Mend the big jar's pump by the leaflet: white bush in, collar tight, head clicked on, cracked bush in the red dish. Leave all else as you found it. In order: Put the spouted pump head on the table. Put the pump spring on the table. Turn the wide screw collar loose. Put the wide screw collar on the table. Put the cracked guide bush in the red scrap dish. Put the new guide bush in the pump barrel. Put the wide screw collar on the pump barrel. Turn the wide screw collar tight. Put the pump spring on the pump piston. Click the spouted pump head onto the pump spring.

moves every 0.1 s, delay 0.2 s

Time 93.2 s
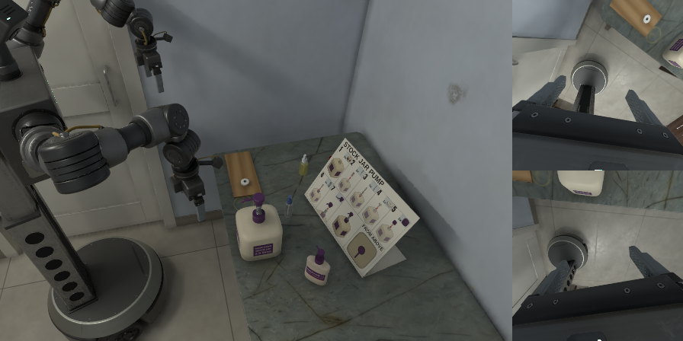C545 R456706417500600500552500415110e417621372 L410681536500600500552500415110e348591559

hold
R500497500 L500498500
R500491500e500491500 L500491500e500491500
R500483500e500482500 L499482500e500482500
R499475500e500475500 L499474501e499475500
R498470500e498473500 L499471501e498474499
R499470501e498474500 L500471500e498475499
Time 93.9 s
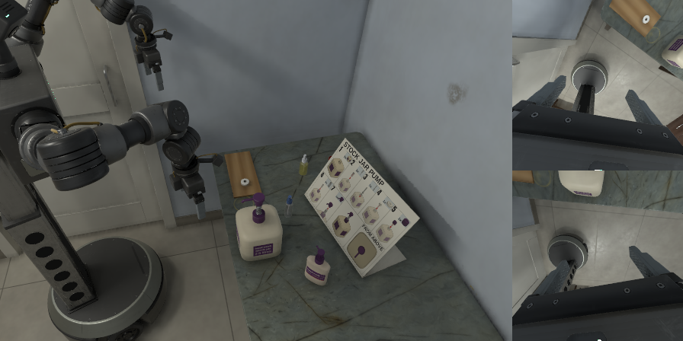C545 R456703417500600500552500415110e416618372 L410678536500600500552500415110e348588559

R500475500e500476500 L500475500e500477500
R500478500e501478500 L500478500e500477500
R501478500e500477500 L500478500e500477500
R500478500e501477500 L500479500e500477500
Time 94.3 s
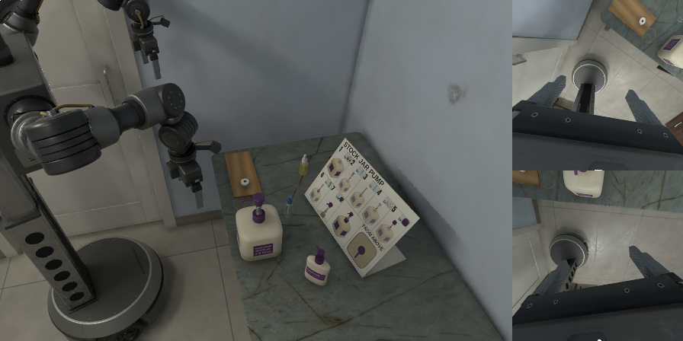C545 R455692417500600500552500415110e416608373 L410667536500600500552500415110e348578559

R499484500e502481500 L499484500e503480502
Le503488502
hold
hold
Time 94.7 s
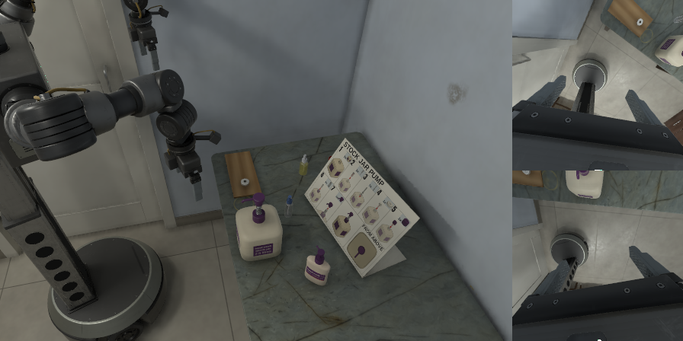C545 R456684417500600500552500415110e416599372 L410659536500600500552500415110e348569559

R501499500
hold
hold
B501500498
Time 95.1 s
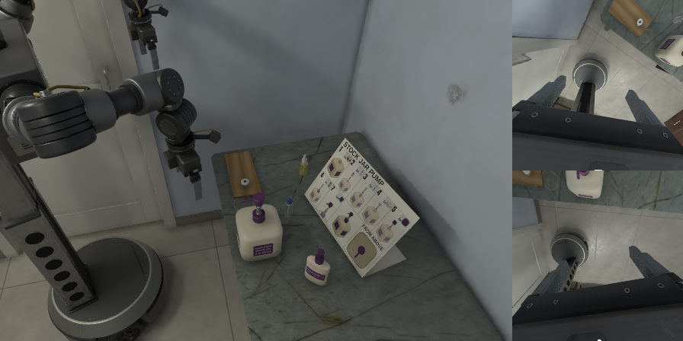C545 R456684417500600500552500415110e417598372 L410659536500600500552500415110e349569559

B505500491
B511500482
B516500472
B521499463
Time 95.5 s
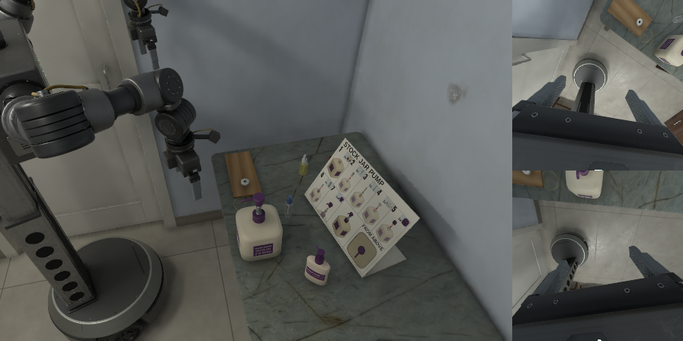C545 R455684416500600500552500414110e416598372 L411659535500600500552500414110e350568559

R502501499 L503500499 B526499454
B531499447
R500500499 B535498441
B539498432
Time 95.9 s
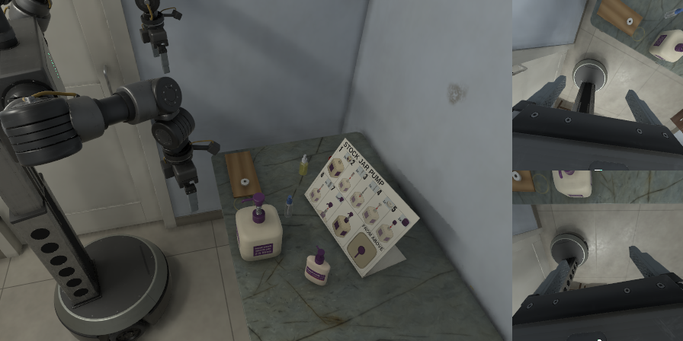C545 R456684406500600500543500410110e412598366 L423659529500600500543500410110e365568559

R500500499 B542497428
B545497423
B547496418
B549496417
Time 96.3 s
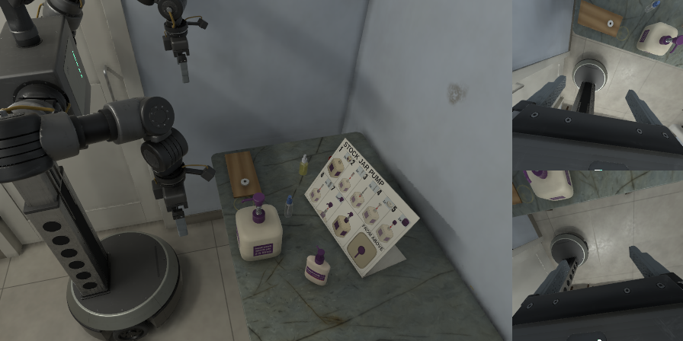C545 R453684387500600500525500403110e403599356 L444659514500600500526500403110e392568554

B550496415
L499500499 B551496414
B550496413
B550496415
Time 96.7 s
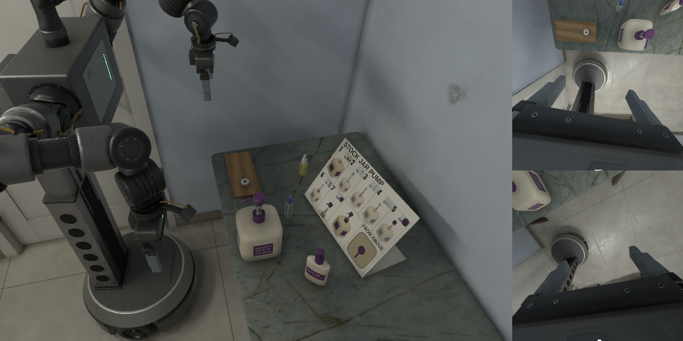C545 R445684364500600500502500400110e389599346 L466659490500600500502500400110e425568541

B548496417
B546496420
B544496425
B542497431
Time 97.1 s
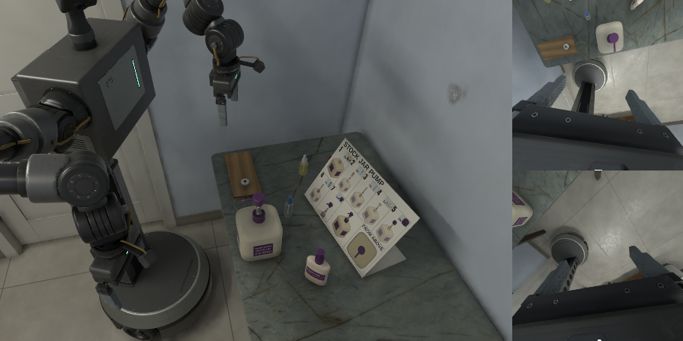C545 R432684343500600500477500403110e372599339 L483659460500600500477500403110e455569519

B538497438
B533498443
B529498450
R499499501 L499499502 B524498460
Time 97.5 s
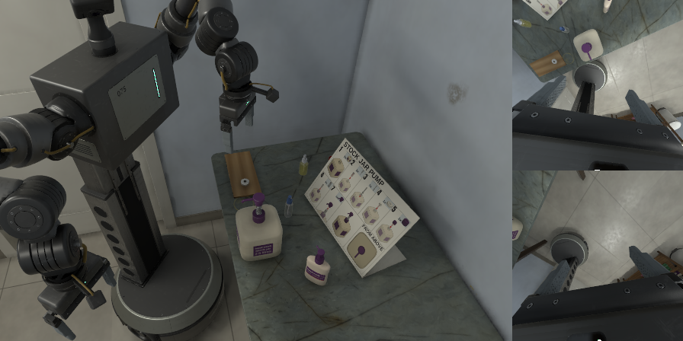C545 R417684329500600500458500409110e357599337 L490659432500600500458500409110e476569496

B519499467
B514499477
R501499502 B509499485
R502499502 L500499503
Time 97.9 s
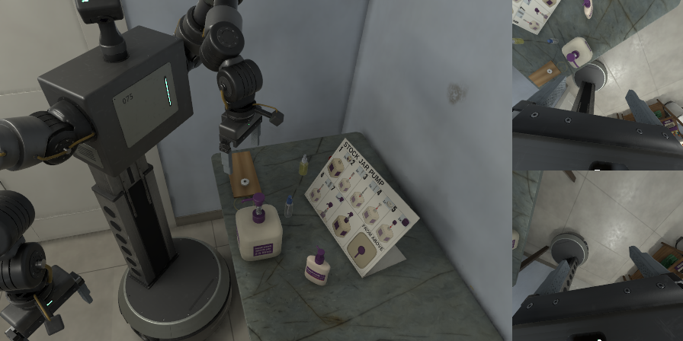C545 R406684321500600500447500415110e348599337 L492659415500600500447500415110e486569480

hold
L499499502
hold
hold
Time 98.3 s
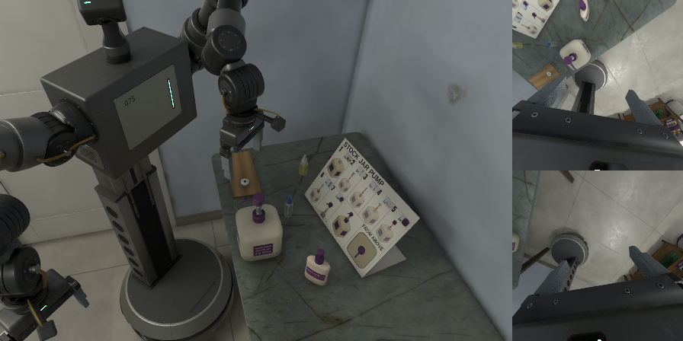C545 R405684320500600500445500416110e348598337 L493659412500600500445500416110e488568478

hold
hold
hold
hold
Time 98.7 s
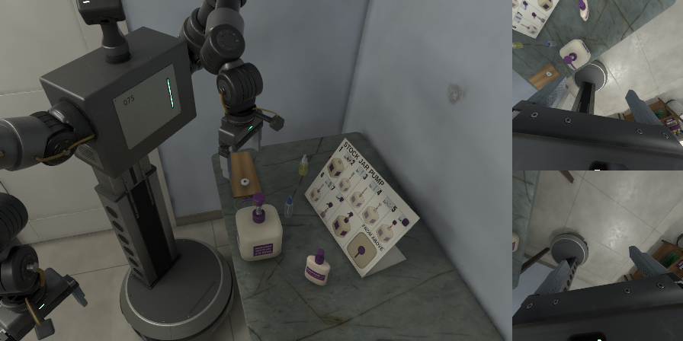C545 R404684320500600500445500417110e347598337 L493659412500600500445500417110e488568477

L501508505500498500460
L502517509500495500460
L505530515500491500460
L507538520500488500468
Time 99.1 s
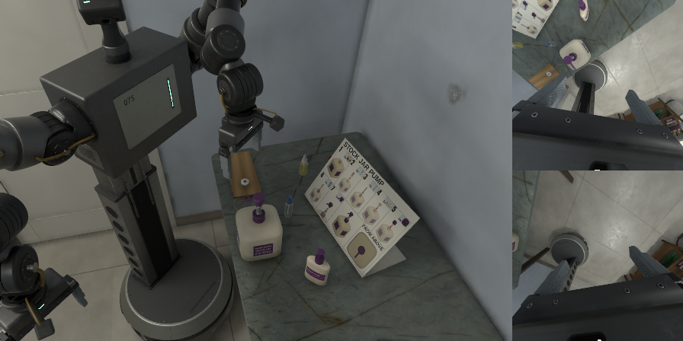C545 R404684320500600500445500417110e347598337 L493659412500600500445500416110e488569477

L509545526500486500500
L510548530500485500500
L510549532500485500500
L510550533500485500500
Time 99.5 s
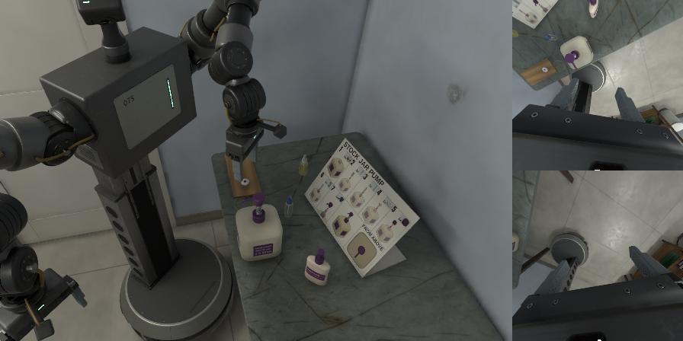C545 R404684320500600500445500417110e347598337 L495673419500600500458500409068e497573478

L509549532500485500500
L510550532500484500500e539536505
L510550531500484500500e544546508
L510550530500485500500e542548508
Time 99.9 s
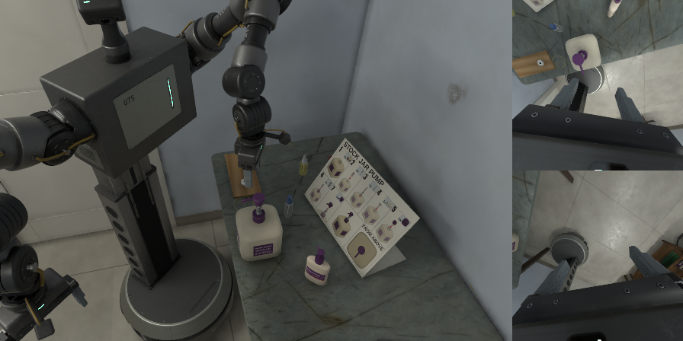C545 R404684320500600500445500417110e347598337 L499692431500600500477500403068e509582480

L508545526500487500500e535547508
L506537521500489500500e527540507
L503527514500492500500
L502518509500494499500
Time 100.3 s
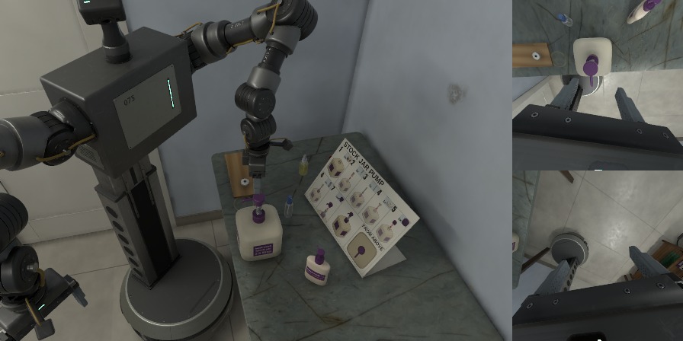C545 R405684320500600500445500417110e347598337 L502711443500600500497500400068e525600483

L501509505
L501504502
hold
hold
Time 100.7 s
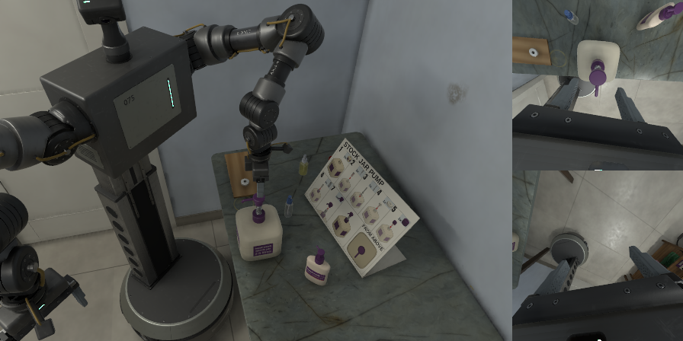C545 R404684320500600500445500417110e347598337 L503720447500600500506500400068e530608484

L500500501
hold
hold
L500507499e505513500
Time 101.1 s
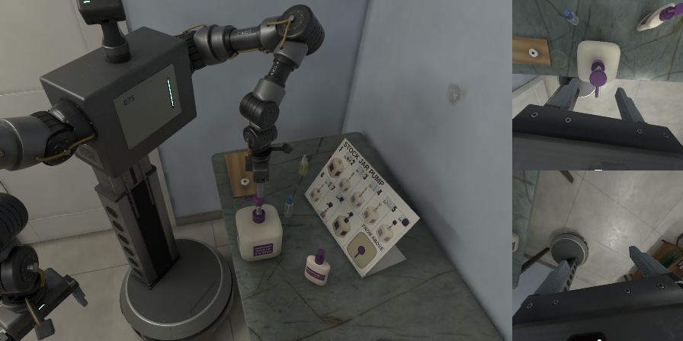C545 R404684320500600500445500417110e347598337 L504720447500600500506500400068e530608484

L499516499e509525499
L499528499e509532495
L499534498e506533491
L499533499e507534494
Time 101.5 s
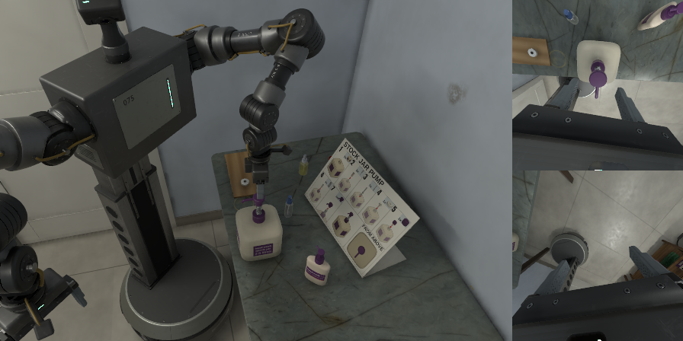C545 R404684320500600500445500417110e347598337 L503722447500600500506500400068e532613484

L498526499e508533499
L499516500
L500508500500500500460
L501503500
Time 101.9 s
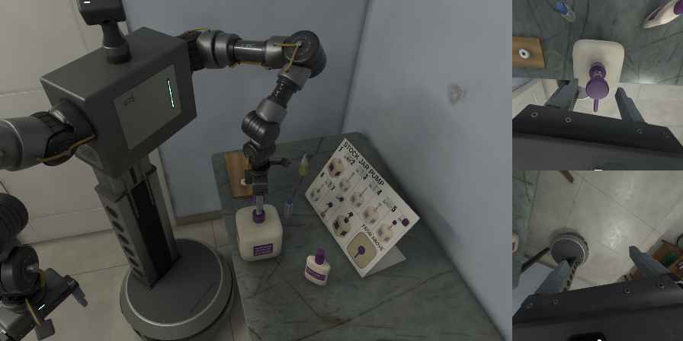C545 R404684320500600500445500417110e347598337 L503734446500600500506500400068e534626482

L500502500
hold
hold
hold
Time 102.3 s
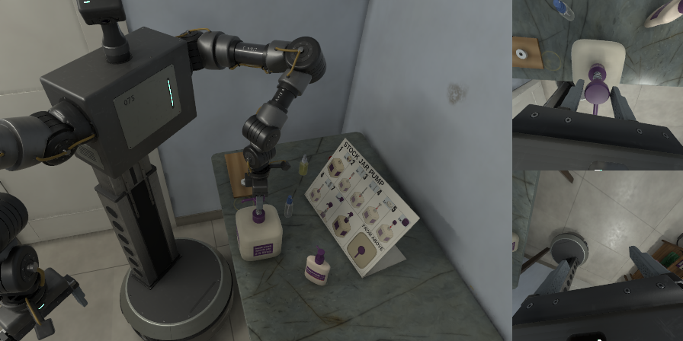C545 R404684320500600500445500417110e347598337 L503737446500600500506500400042e535629482

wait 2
L500498501
L500496501
L500493500
L500490500
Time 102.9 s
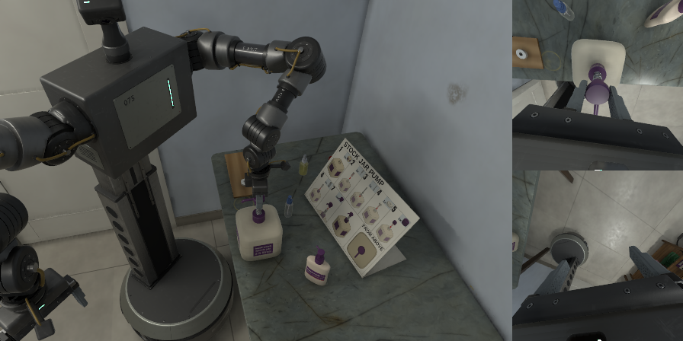C545 R404684320500600500445500417110e347598337 L503736446500600500506500400038e535629482

L500483500
L502476500500499500500
L513469500500494500500
L528468500500489500500
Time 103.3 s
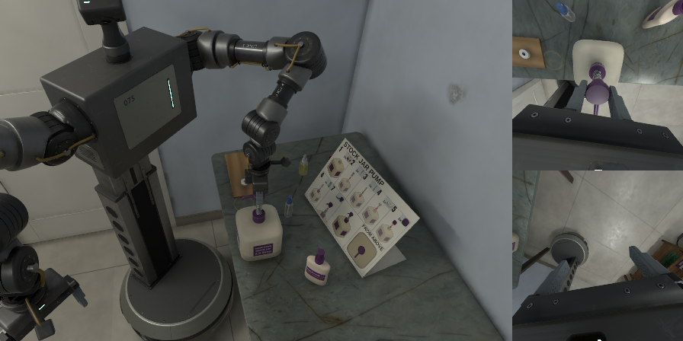C545 R404684320500600500445500417110e347598337 L503732446500600500506500400038e535625482

L542483500500485500500
L550503500500484501500
L551523501500484500500
L547533500500485500500
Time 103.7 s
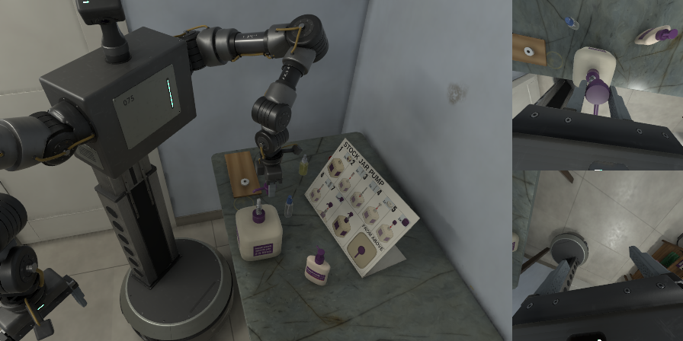C545 R404684320500600500445500417110e347598337 L514723446500600500521500402038e536617490

L540542500500485499500
L535546499500485499500e508542504
L528551500499485499500e505548501
L524553500499485499500
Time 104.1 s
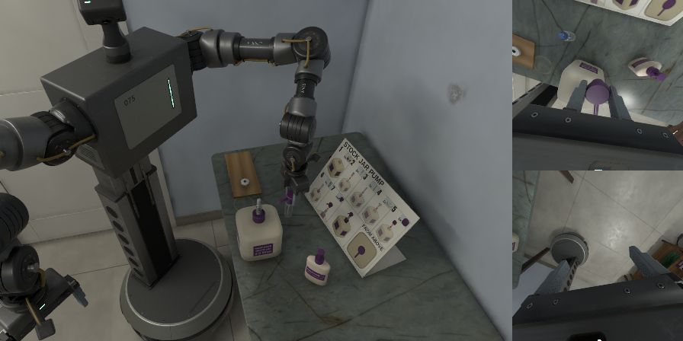C545 R405684320500600500445500417110e347598337 L532736446499600501540501409038e540627495

L519556501500485499500
L516557500500485499500
L511557499500485499500
L508557499499485499500
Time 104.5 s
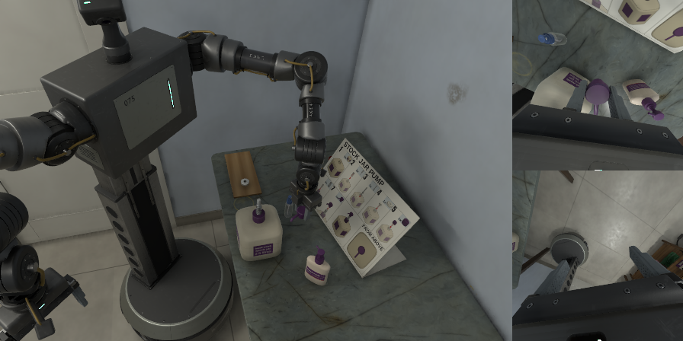C545 R404684320500600500445500417110e347598337 L541756446499600501558501419038e541645494

L504559499499485500500
L503558500499486500500
L501550500500491499500
L500540499e483537494
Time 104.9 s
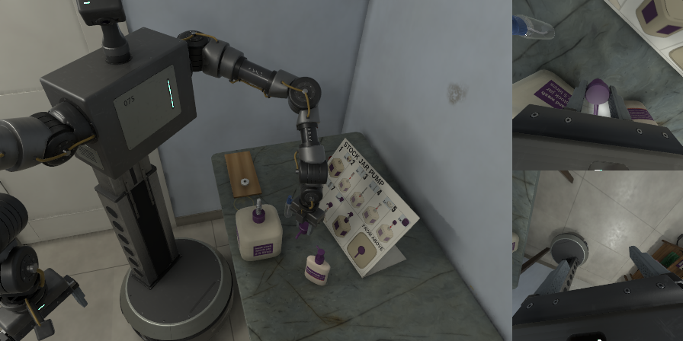C545 R404684320500600500445500417110e347598337 L544778446499600500573501432038e537663490

L498528499
L498519500
L499511499
L500506499499500500522
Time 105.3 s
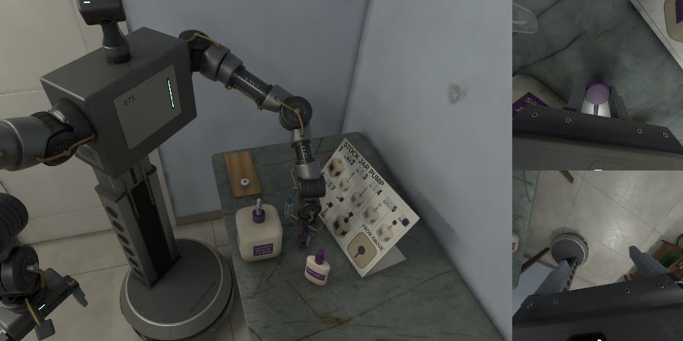C545 R404684320500600500445500417110e347598337 L545793446500600501577501436038e531678487

L500503500
hold
hold
hold
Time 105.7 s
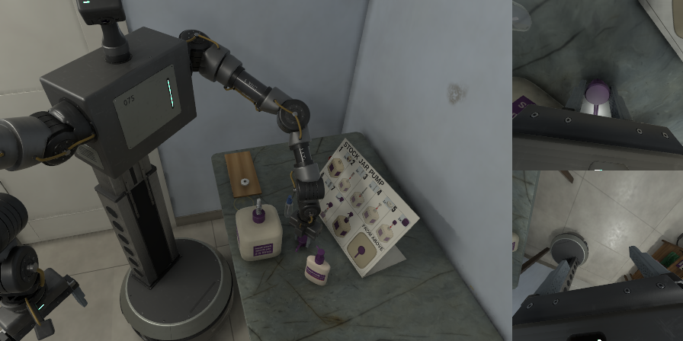C545 R404684320500600500445500417110e347598337 L544795446500600500577500436048e530680487

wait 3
L500494500
L500488500
L500479500
L500472500500501500482
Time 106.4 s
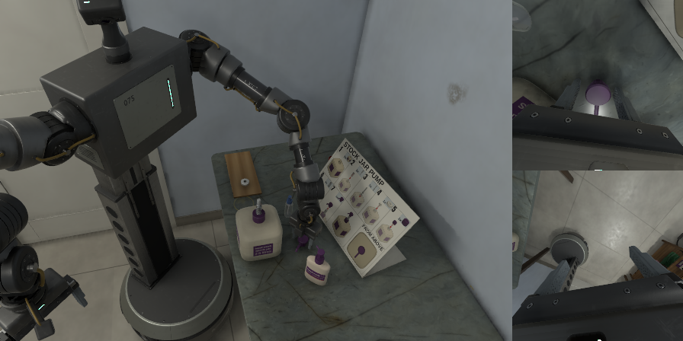C545 R404684320500600500445500417110e347598337 L544795446500600500577500436060e530680487

L497461500500505500500
L494452501500510500500
L488446500500513500500
L483447500501514500500
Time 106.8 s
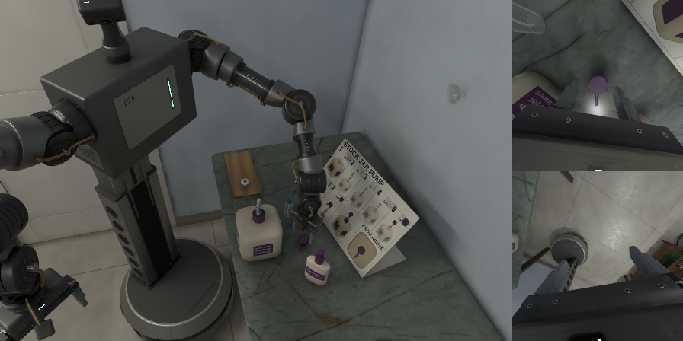C545 R404684320500600500445500417110e347598337 L544784446500600500575500434058e535672490

L478448500501515501500
L474450500501515501500
L471452501500515501500
L469454500500514500500
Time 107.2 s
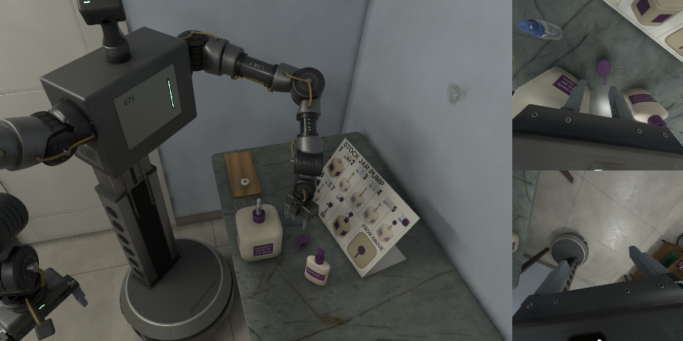C545 R404684320500600500445500417110e347598337 L538764446501600500562499422042e540656494

L466456500500514500500
L463457500501514501500
L460461501501515501500
L459464500501514501500
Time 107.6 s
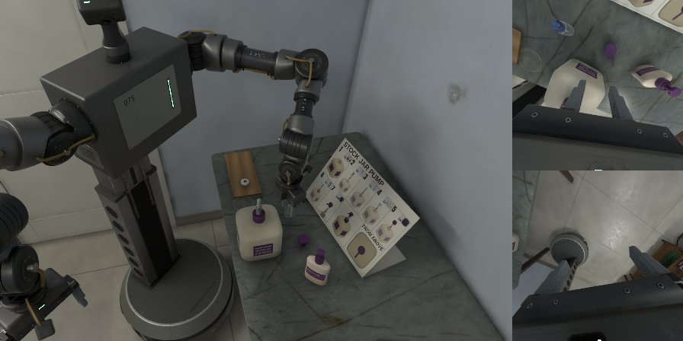C545 R404684320500600500445500417110e347598337 L527746446501600499546499411042e541642495

L460472500501513500500
L465480500501510500500
L473489500500508501500
L482495500500505501500
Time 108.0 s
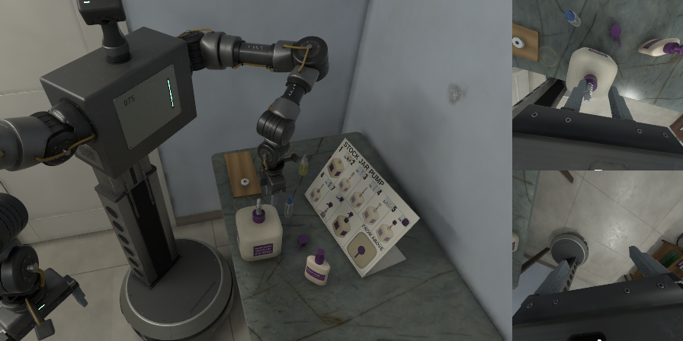C545 R404684320500600500445500417110e347598337 L512732446500600500529500404042e539633491

L490499501
L495500501
hold
L499500500500501500500
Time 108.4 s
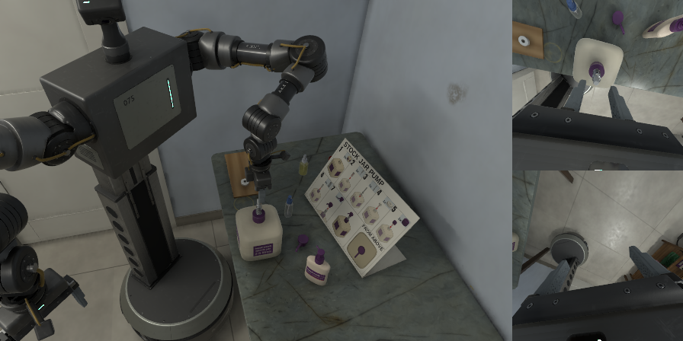C545 R404684320500600500445500417110e347598337 L503729446500600500522500402042e538631487

hold
hold
hold
L500509500
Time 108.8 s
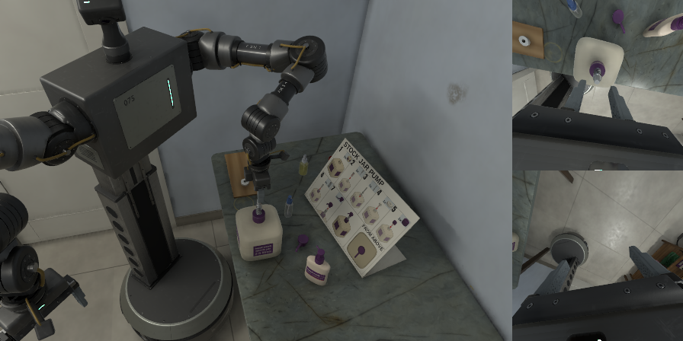C545 R404684320500600500445500417110e347598337 L503729446500600500521500402042e537631487

L501519500
L501533501e500525495
L501539500e500529495
L500539500e499529493
L500531500500500500500e499525497
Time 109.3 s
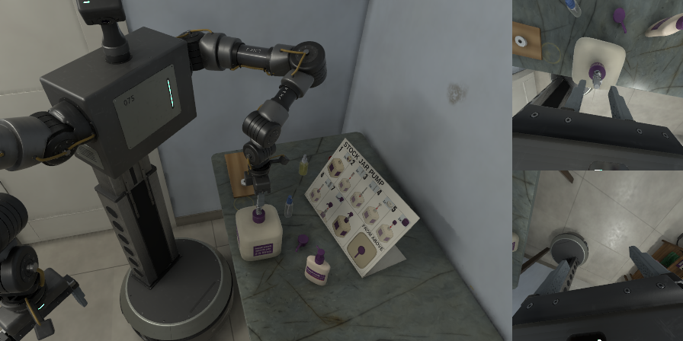C545 R404684320500600500445500417110e347598337 L503735446500600500521500402042e538636486

L500519501e499517499
L500510501500500500467e499509499
L500504500
L500503500
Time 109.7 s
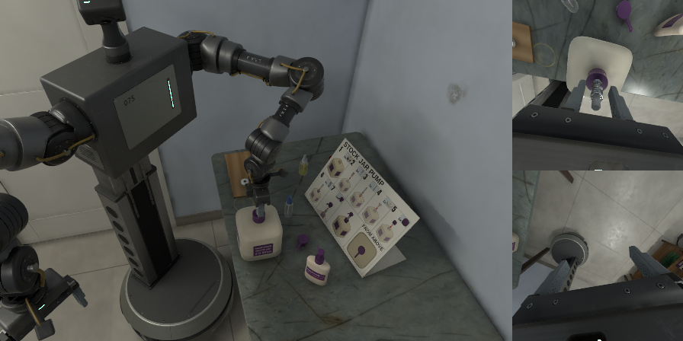C545 R404684320500600500445500417110e347598337 L503748446500600500521500402042e537646484

hold
hold
hold
hold
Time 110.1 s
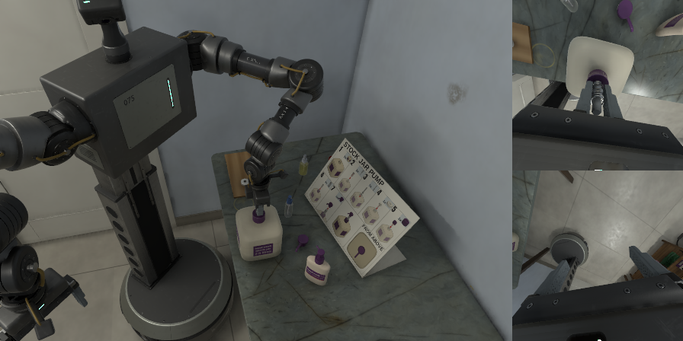C545 R404684320500600500445500417110e347598337 L503749446500600500521500402019e537646484

hold
L500494500
L500486500
L500474500
L500465500
L500456500
L501453503500499500500
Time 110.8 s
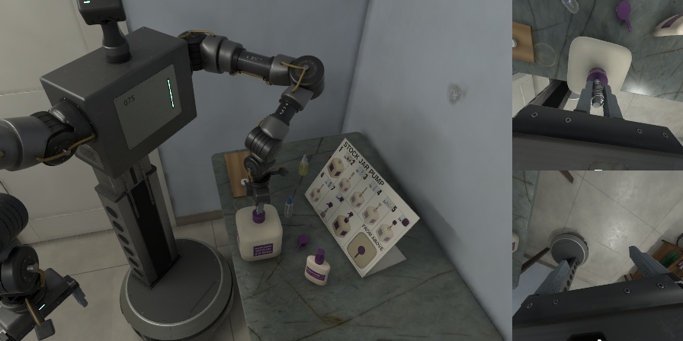C545 R404684320500600500445500417110e347598337 L503745446500600500521500402019e537643485

L505459514501496500500
L509471528501492500500
L513493541501490500500
L516511548500489500500e514507545
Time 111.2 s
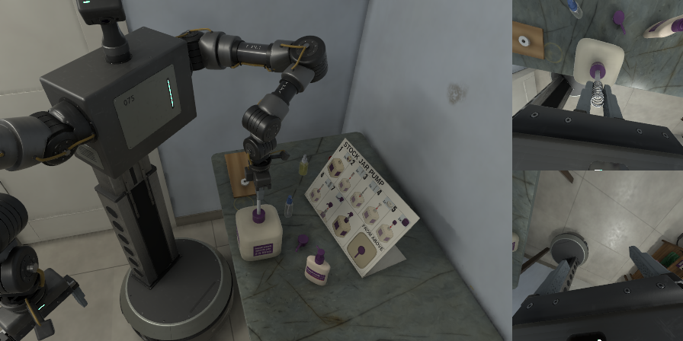C545 R404684320500600500445500417110e347598337 L504728448500600500523500403019e538629489

L517525549500489500500e513519545
L516530547500489500500e512524547
L514533544500489500500e509528546
L513534543500489500500e506529547
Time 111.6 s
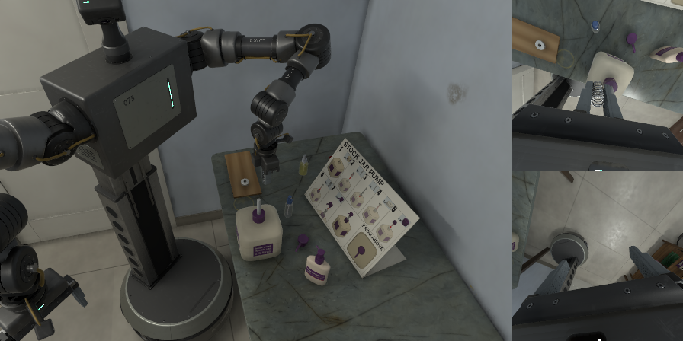C545 R404684320500600500445500417110e347598337 L510729465500600500536500407019e543630505

L513536542500489500500e503529547
L513537541500489500500e500527545
L514539540500489500500e496533549
L513541539500489500500e492538551
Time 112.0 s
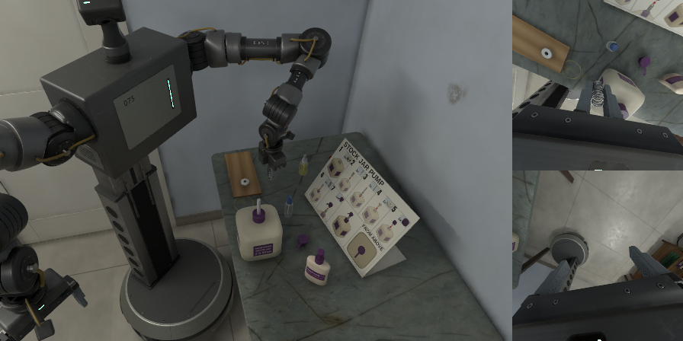C545 R404684320500600500445500417110e347598337 L515742481500600500549500413019e546641523

L512542537500489499500e490535547
L511543536500489499500e489528539
L511544533500489499500
L510546530500489500500
